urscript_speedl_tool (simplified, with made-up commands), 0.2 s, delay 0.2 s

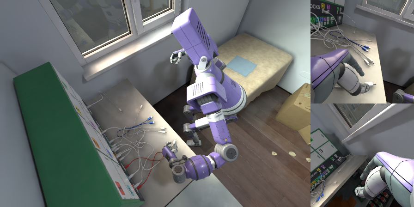R 96 879 970, -32 36 -88, -94 0 35, 13, tips 15 27 124, 15 66 125, 6 44 74, -10 41 66. L 42 965 298, 36 64 68, 88 0 -47, 12, tips 15 -28 124, 15 -66 126, 6 -43 74, -10 -40 66. Base. Camera 1006, -6 84 54, 100 7 0

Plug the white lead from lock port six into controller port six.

right: speedl(in_tool([0.000, 0.000, 0.000, 0.00, 0.00, 0.00]), a=5)
right: rq_move(223)
right: set_thumb([0.000, 0.000, 0.000])
right: set_index([0.000, 0.000, 0.000])
right: set_middle([0.000, 0.000, 0.000])
right: set_ring([0.000, 0.000, 0.000])
left: speedl(in_tool([-0.029, -0.001, 0.044, 0.00, 0.00, 0.00]), a=5)
left: rq_move(223)
left: set_thumb([0.000, 0.000, 0.000])
left: set_index([0.000, 0.000, 0.000])
left: set_middle([0.000, 0.000, 0.000])
left: set_ring([0.000, 0.000, 0.000])
set_base([0.000, 0.000, 0.00])
